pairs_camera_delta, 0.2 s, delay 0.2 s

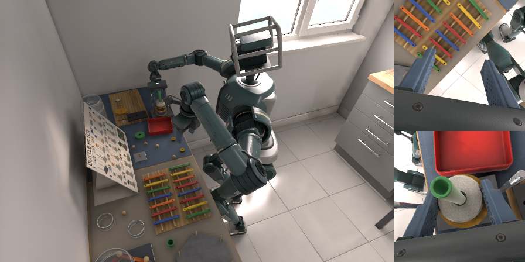R -218 -175 1448, 18 98 12, -95 20 -23, 54. L -43 15 908, -14 64 76, 64 -52 56, 59. Base. Camera 979, 2 -72 -69

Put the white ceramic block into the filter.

R: position x=+0 y=+1 z=+1 rotation rx=+0.0 ry=+0.1 rz=+0.0 grip=+15 | L: grip=-1 | base forward=+0 left=+0 turn_left=+0.0
